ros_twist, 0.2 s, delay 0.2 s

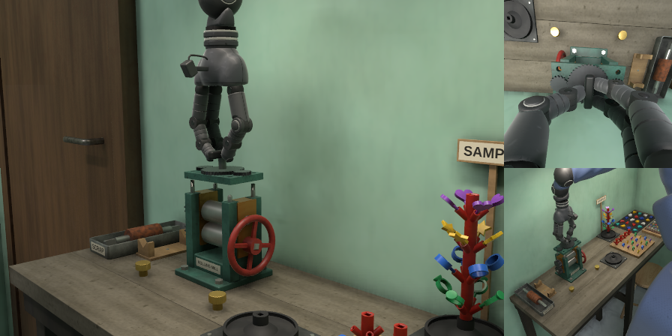R 701 2 1055, 0 1 -100, -18 98 1, 7, tips 0 -14 176, 15 16 178, -15 16 178. Camera 226 -844 1172, 53 83 -15, 84 -54 -1

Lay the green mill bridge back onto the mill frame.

twist: {linear: {x: -0.004, y: -0.008, z: -0.012}, angular: {x: 0.11, y: 0.03, z: 0.01}}
gripper: {position: 0.000}
thumb: {thumb_x: 0.000, thumb_y: 0.000, thumb_z: 0.000}
index: {index_x: 0.000, index_y: 0.000, index_z: 0.000}
middle: {middle_x: 0.000, middle_y: 0.000, middle_z: 0.000}
